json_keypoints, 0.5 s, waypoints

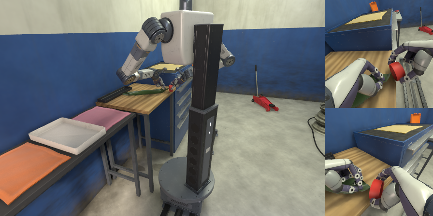R 376 -225 878, 40 49 -77, 78 -63 0, 52, tips 15 12 125, 24 79 125, 6 80 125, -10 43 56, -22 42 51. L 409 -167 878, -27 -32 -91, -77 63 0, 0, tips 13 -40 121, 24 -47 125, 6 -64 123, -10 -43 56, -22 -42 51. Base. Camera -636 848 1343, 66 -63 -41, -70 -72 -3
{"right": {"points": [327.9, -284.3, 971.1, 348.2, -202.6, 878.3, 404.4, -248.3, 878.5], "thumb": [15.1, 12.0, 124.5], "index": [23.9, 79.3, 125.4], "middle": [6.1, 79.6, 125.1], "ring": [-9.8, 42.9, 55.7], "little": [-22.1, 41.8, 50.8]}, "left": {"points": [441.3, -127.6, 986.5, 401.0, -160.0, 877.7, 416.8, -173.0, 877.6], "thumb": [13.2, -40.2, 121.4], "index": [23.7, -47.5, 124.6], "middle": [6.0, -63.9, 123.2], "ring": [-10.1, -43.2, 55.9], "little": [-21.7, -41.5, 50.8]}, "base": [0.0, 0.0, 0.000]}

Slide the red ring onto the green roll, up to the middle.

{"right": {"points": [343.8, -264.2, 968.8, 369.8, -187.1, 876.1, 414.3, -223.2, 876.3], "thumb": [15.9, 35.0, 120.6], "index": [23.4, 68.7, 123.6], "middle": [6.5, 68.8, 123.2], "ring": [-10.0, 42.6, 55.8], "little": [-21.6, 41.5, 51.3]}, "left": {"points": [441.4, -127.7, 986.8, 401.3, -160.3, 878.0, 416.7, -173.0, 878.0], "thumb": [16.4, -44.7, 119.8], "index": [21.2, -40.4, 121.4], "middle": [6.0, -64.1, 123.3], "ring": [-10.2, -42.8, 55.9], "little": [-21.0, -40.7, 51.5]}, "base": [-0.1, 0.0, 0.000]}
